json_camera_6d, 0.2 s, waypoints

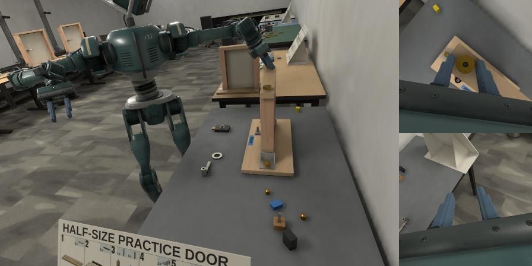R -461 -57 793, 38 83 -41, -92 29 -26, 38. L 320 -306 1082, 61 65 45, 17 45 -88, 37. Base. Camera 1378, -14 -87 -48
{"right": {"position": [-0.461, -0.057, 0.793], "rotation": [0.100, -0.474, -0.875, -0.921, 0.290, -0.261], "gripper": 0.038}, "left": {"position": [0.320, -0.306, 1.082], "rotation": [0.772, -0.613, -0.167, 0.166, 0.448, -0.879], "gripper": 0.037}, "base": [0.000, 0.000, 0.000]}

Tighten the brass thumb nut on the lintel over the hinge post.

{"right": {"position": [-0.461, -0.057, 0.793], "rotation": [0.110, -0.474, -0.873, -0.916, 0.292, -0.274], "gripper": 0.038}, "left": {"position": [0.320, -0.306, 1.082], "rotation": [0.737, -0.675, -0.042, 0.325, 0.408, -0.853], "gripper": 0.022}, "base": [0.000, 0.000, 0.000]}
